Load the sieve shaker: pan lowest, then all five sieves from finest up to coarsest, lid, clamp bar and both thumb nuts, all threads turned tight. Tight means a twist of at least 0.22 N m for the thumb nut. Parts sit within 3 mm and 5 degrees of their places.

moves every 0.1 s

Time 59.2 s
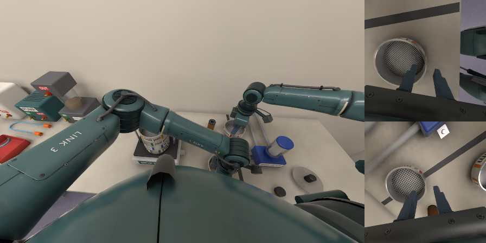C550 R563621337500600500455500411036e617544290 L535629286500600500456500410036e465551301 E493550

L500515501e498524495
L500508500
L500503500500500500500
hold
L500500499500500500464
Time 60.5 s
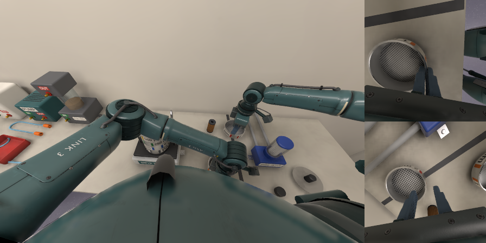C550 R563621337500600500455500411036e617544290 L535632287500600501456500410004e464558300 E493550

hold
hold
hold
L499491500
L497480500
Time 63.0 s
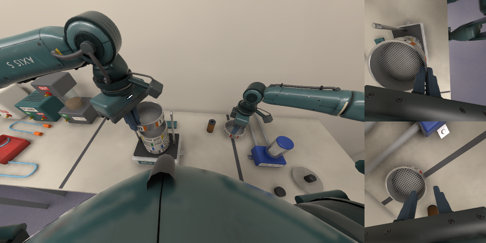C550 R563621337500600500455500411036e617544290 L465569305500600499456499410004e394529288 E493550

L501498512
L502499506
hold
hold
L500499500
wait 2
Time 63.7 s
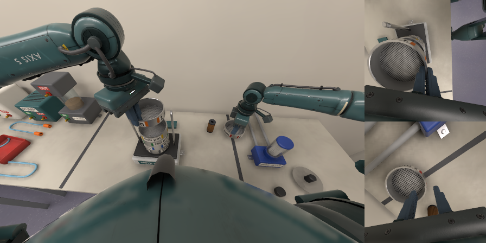C550 R563621337500600500455500411036e617544290 L466569307500600500455500410004e395529289 E493550

L500500500
R501504499 L500505500
R502511499 L500514500
R503518498 L500522501
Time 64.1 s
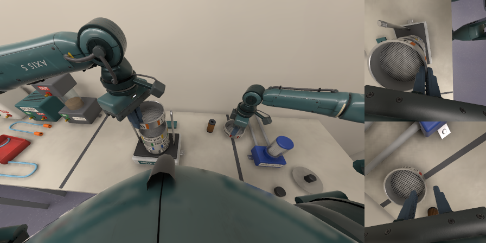C550 R563624337500600500455500411036e617544290 L466573307500600500456500410004e395530289 E493550

R502524498500499501500 L501526501
R502525499 L501524500
R501521500 L500517500
R500513500 L499511500
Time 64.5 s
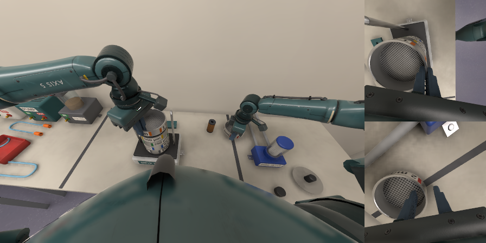C550 R564634336499600500456500410036e615548290 L466583308500600500456500410004e394536289 E493550

L500509500
R500501500 L501506500
L500503499
hold
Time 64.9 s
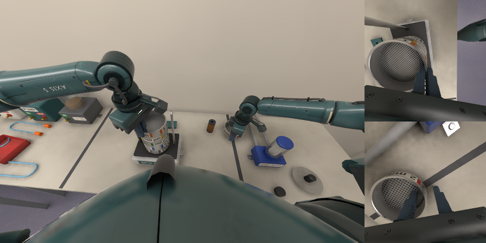C550 R564635336499600500456500410036e615549291 L466584308500600501456501410004e394537289 E493550

R500500500500500500464
hold
hold
hold
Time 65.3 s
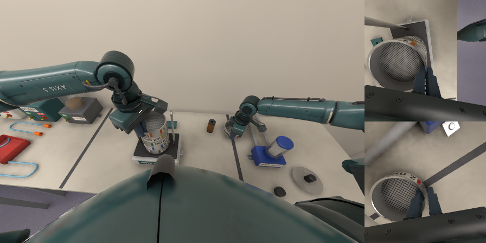C550 R564635336499600500456500410013e615549291 L466584308500600501456501410004e394537289 E493550

hold
hold
hold
hold
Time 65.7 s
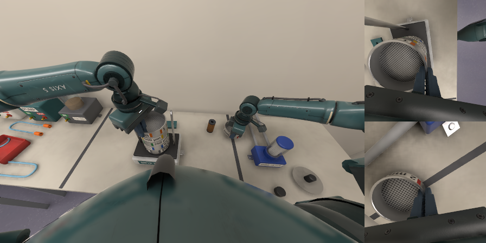C550 R564635336499600500456500410003e615549291 L466584308500600501456501410004e394537289 E493550

L500502499499500500520
hold
hold
hold
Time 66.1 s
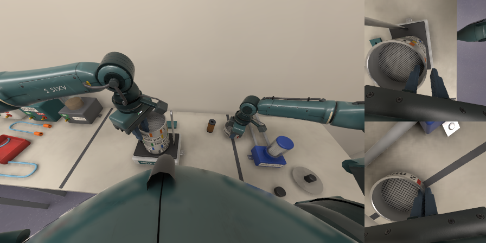C550 R564635336499600500456500410003e615549291 L466585308500600500456500410024e394537289 E493550

hold
hold
R499494500 L500494500
R498483499 L500484501
R493470497 L496477504
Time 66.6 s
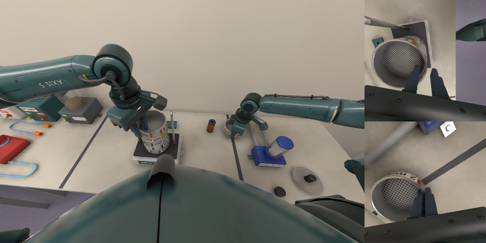C550 R563630336499600500456500410003e616548290 L466580308500600500456500410024e394536289 E493550

R485459494 L489476510e495485495
R478452493 L478482519500500500540
R474452492 L466491528500500499540
R470455492e492484512 L458498532500500499540
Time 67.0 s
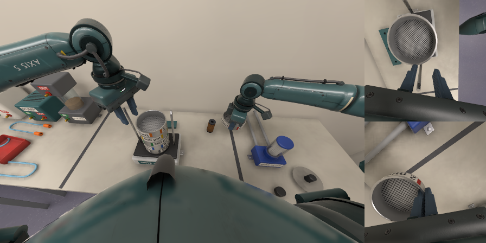C550 R553609333499600500456500410003e616542291 L454573318501600500456501410038e389532285 E493550

R467457493e485483518 L454501530500500500538
R465458495 L452501527
R463460495 L451502526
R461462495 L451502525
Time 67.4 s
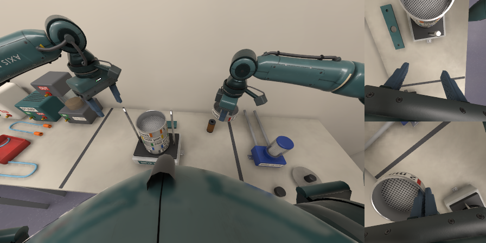C550 R537591330499600500456500410003e608535300 L433574330500600500456500410072e382533277 E493550

R459463495 L451502525
R459464495 L457502522
R458466495e465479520 L469501516
R458466495 L481501509
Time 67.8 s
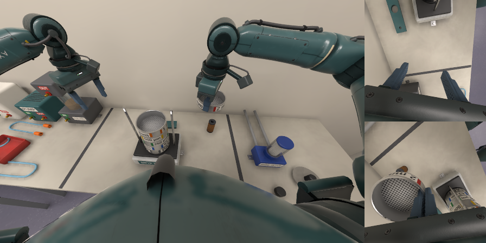C550 R518575328499600500456500410003e593527309 L416574338500600500456500410072e379534274 E493550

R457466494 L492500503
R456468492
R456470490 L501500500
R455472488
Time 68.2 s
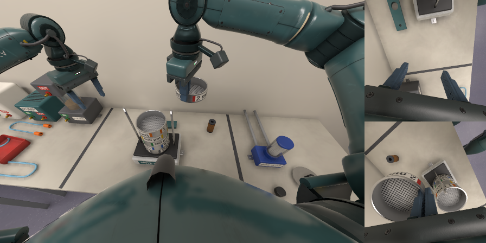C550 R499561324499600500456499410003e575519315 L415575338500600500456500410072e379534274 E493550

R454475486e455479503
R453481482
R452488478501501500500
R454498475
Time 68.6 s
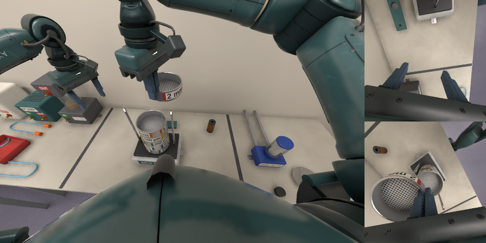C550 R478554315500600500455500411003e554512316 L415575338500600500456500410072e379534274 E493550

R459510473
R470517477
R485519485
R495515492
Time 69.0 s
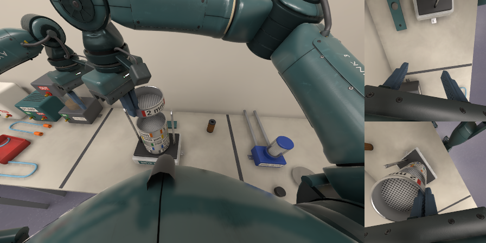C550 R467561307500600500455500411003e541513315 L415575338500600500456500410072e379534274 E493550

R499509497
R500504499
hold
R501500500
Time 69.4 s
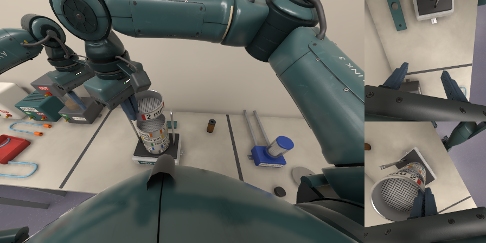C550 R467563306499600500455500411003e541515315 L415575338500600500456500410072e379534274 E493550

hold
hold
R499509501e500501500
R499520502e500506502
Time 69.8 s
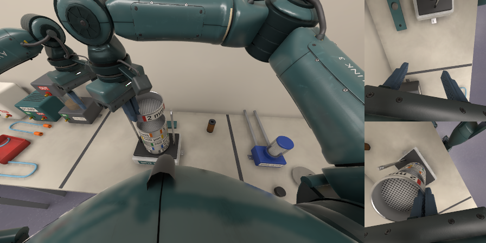C550 R467566306499600500455500411003e541515316 L415575338500600500456500410072e379534274 E493550

R499527503
R499528503
R500523501
R500515500
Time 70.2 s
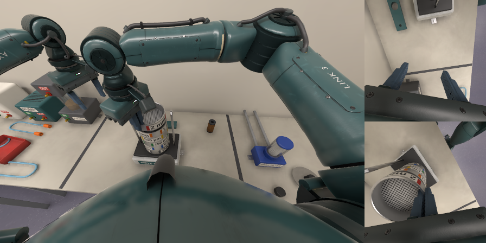C550 R466577307499600500455500411003e541521317 L415575338500600500456500410072e379534274 E493550

R500510500
R500508500
R500505500
hold
hold
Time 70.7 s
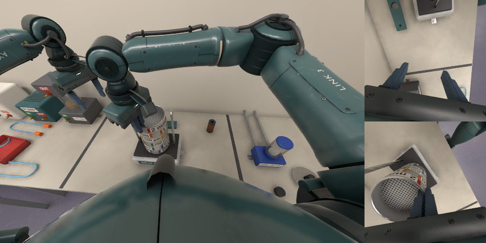C550 R466579307499600500455500411003e541523317 L415575338500600500456500410072e379534274 E493550

R500503500500500500521
hold
hold
hold
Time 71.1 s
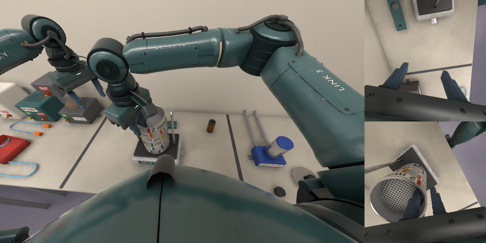C550 R466580307499600500455500411024e541523317 L415575338500600500456500410072e379534274 E493550

R500499500
hold
R500494500
R500485500
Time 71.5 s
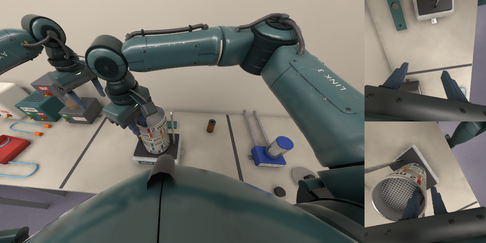C550 R466578307499600500455500411024e541523317 L415575338500600500456500410072e379534274 E493550

R504478499
R512473495
R523475490500500500522e521484499
R536485486e532488500
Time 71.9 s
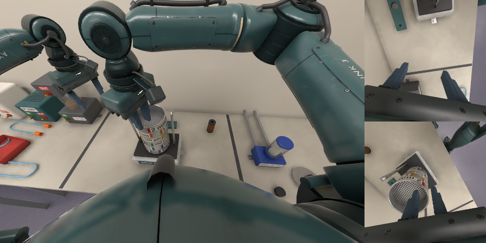C550 R474567304499600501455500411030e546517317 L415575338500600500456500410072e379534274 E493550

R543500485
R543517487499500499500
R539530491
R534537494
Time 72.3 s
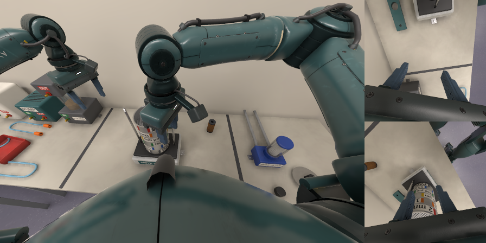C550 R492576299500600500455500411046e563520318 L415575338500600500456500410072e379534274 E493550

R531539495
R529540496
R525535497e523516497
R518525497
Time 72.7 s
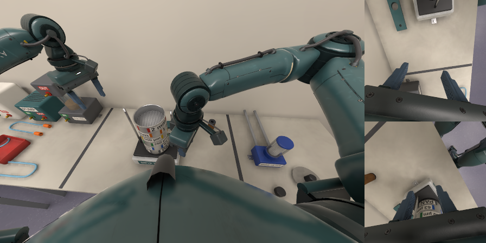C550 R504592297500600500455500411046e575528317 L415575338500600500456500410072e379534274 E493550

R511515498
hold
hold
hold
B499502496
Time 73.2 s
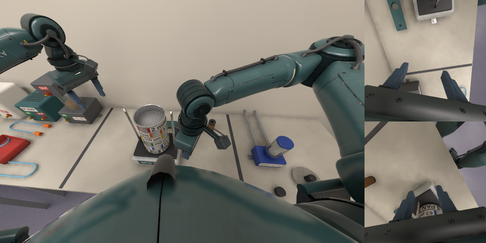C550 R506595297500600500455500411046e577530317 L415575338500600500456500410072e379534274 E493550

B499506485
B500512469
B500517454
B500521442
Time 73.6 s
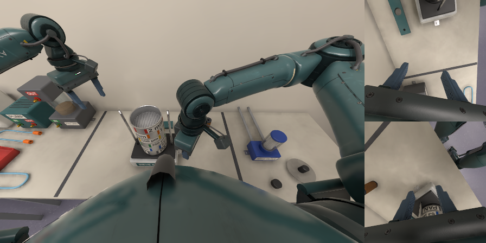C550 R505594297500600500455500411046e578530315 L415574338500600500456500410072e379534276 E493550

B500524435
B501525433
B501524434
B500522440
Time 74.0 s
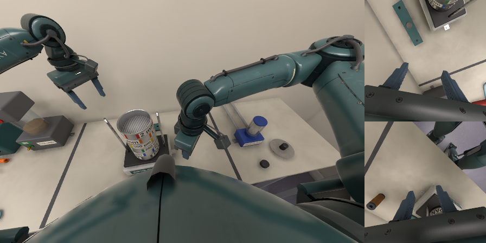C550 R506594297500600500455500411046e577530317 L415575338500600500456500410072e379534274 E493550

B500519450
B500514463
B500507478
hold
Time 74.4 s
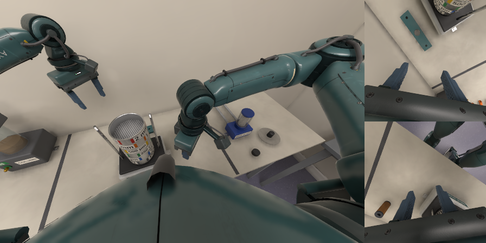C550 R506594297500600500455500411046e578530317 L415575338500600500456500410072e380534274 E493550

hold
hold
hold
hold
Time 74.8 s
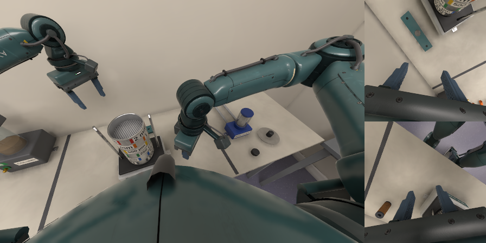C550 R505594297500600500455500411046e577530317 L415575338500600500456500410072e379534274 E493550

hold
R509502504 L503507501500496500500
R521505508500501500500 L507515502500492500500
R534508513 L513523503500488500500
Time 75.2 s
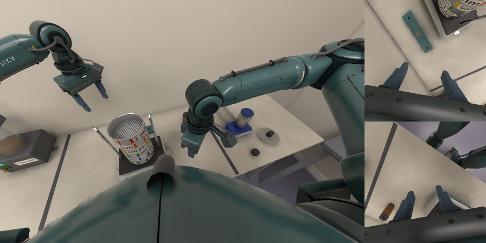C550 R512596299500600500455500411046e583531315 L417579339500600500463500407072e380535275 E493550

R544511517500501500500 L516530503500484500500
R548512519500501500500 L517534503500481501500
R549511519500502500500 L518534504500481501500
R549511519e543504464 L518534504500482500500
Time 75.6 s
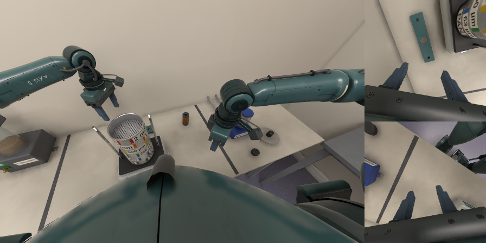C550 R533601308499600499453499412046e605535303 L425594341500600500491500400072e383541278 E493550

R549512518500501499500e537503464 L517534504500482500500
R548511519501502499500e532504464 L516534503500481500500
R548511519e527503465 L517533503500481500500
R549512518500501500500 L517534504501482500500
